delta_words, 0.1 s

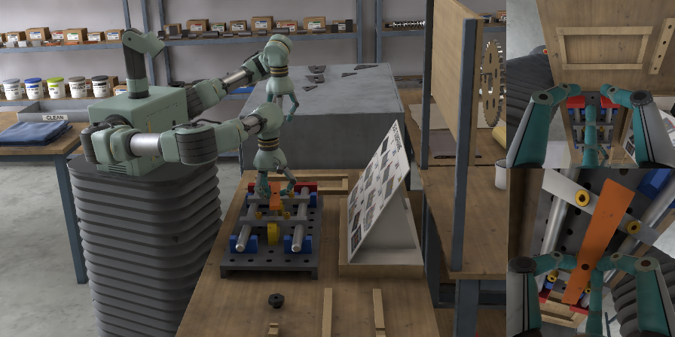R 8 723 1680, 0 100 2, -98 0 20, 23, tips 0 -29 132, 18 8 132, 3 9 131. L 58 597 2038, 0 100 0, 93 0 37, 35, tips 0 26 147, 22 -13 147, -23 -13 147. Base. Camera 867, -2 35 94, 100 7 0

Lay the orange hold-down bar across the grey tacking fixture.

R left 1 up 1 away 2 tipaway 1 cw 3 close 15t500522483i500489496m496479493 L right 0 tipaway 0 open 1t500500500i499501500m500500500 B500500500
